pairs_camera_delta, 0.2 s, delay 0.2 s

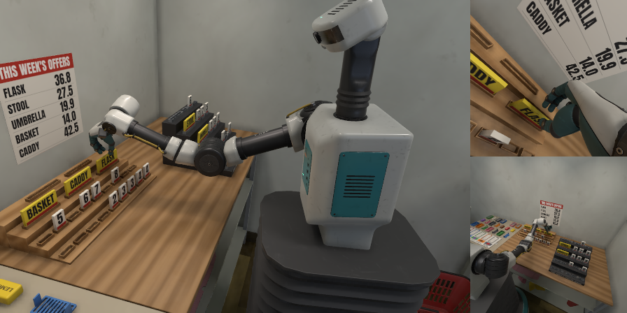R -462 -21 1067, -8 73 68, -96 -25 15, 19, tips 15 30 125, 24 64 125, 6 64 126, -10 40 66, -21 39 59. Base. Camera 619, 9 -89 -44

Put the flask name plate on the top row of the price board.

position x=-1 y=+20 z=+10 rotation rx=+0.0 ry=+0.0 rz=-0.1 grip=-17 thumb thumb_x=+0 thumb_y=+9 thumb_z=+0 index index_x=+0 index_y=-8 index_z=+0 middle middle_x=+0 middle_y=-10 middle_z=+0 ring ring_x=+0 ring_y=+0 ring_z=+0 little little_x=+0 little_y=+0 little_z=+0 | base forward=+0 left=+0 turn_left=+0.0
